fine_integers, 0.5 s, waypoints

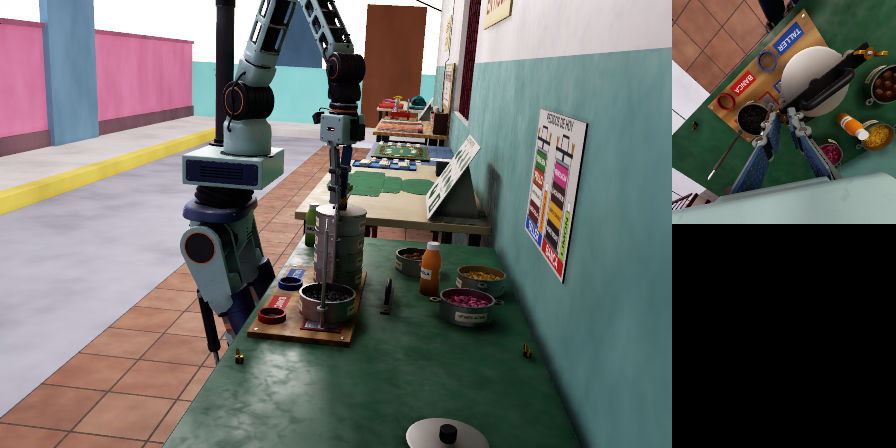R 327 -291 258, 0 0 -100, 42 91 0, 16. Base. Camera 496 -1684 548, -12 96 -25, 99 14 5
32720,-29122,25814,-6692,-30687,-60,1587,0,0,0

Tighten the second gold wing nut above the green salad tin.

32759,-29119,27351,-882,-31382,-43,2436,1,-14,1
